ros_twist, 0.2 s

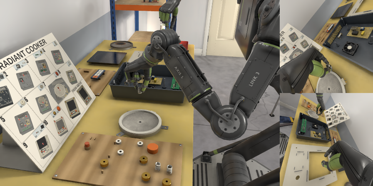R 383 -322 195, 1 1 -100, 53 85 1, 6, tips 15 32 125, 16 61 125, 6 43 74, -10 41 66, -22 39 59. L 444 168 92, 0 0 -100, -89 46 0, 2, tips 15 -35 124, 16 -59 125, 7 -45 62, -10 -42 56, -22 -42 51. Base. Camera 293 965 506, 16 -87 -47, -98 -18 0

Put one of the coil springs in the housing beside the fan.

right_twist: {linear: {x: 0.001, y: -0.002, z: -0.001}, angular: {x: 0.00, y: 0.00, z: 0.00}}
right_gripper: {position: 0.006}
right_thumb: {thumb_x: 0.000, thumb_y: 0.000, thumb_z: 0.000}
right_index: {index_x: 0.000, index_y: 0.000, index_z: 0.000}
right_middle: {middle_x: 0.000, middle_y: 0.000, middle_z: 0.000}
right_ring: {ring_x: 0.000, ring_y: 0.000, ring_z: 0.000}
right_little: {little_x: 0.000, little_y: 0.000, little_z: 0.000}
left_twist: {linear: {x: 0.117, y: -0.200, z: 0.033}, angular: {x: 0.01, y: 0.00, z: 0.61}}
left_gripper: {position: 0.000}
left_thumb: {thumb_x: 0.000, thumb_y: 0.000, thumb_z: 0.000}
left_index: {index_x: 0.000, index_y: 0.000, index_z: 0.000}
left_middle: {middle_x: 0.000, middle_y: 0.000, middle_z: 0.000}
left_ring: {ring_x: 0.000, ring_y: 0.000, ring_z: 0.000}
left_little: {little_x: 0.000, little_y: 0.000, little_z: 0.000}
cmd_vel: {linear: {x: 0.000, y: 0.000}, angular: {z: 0.00}}
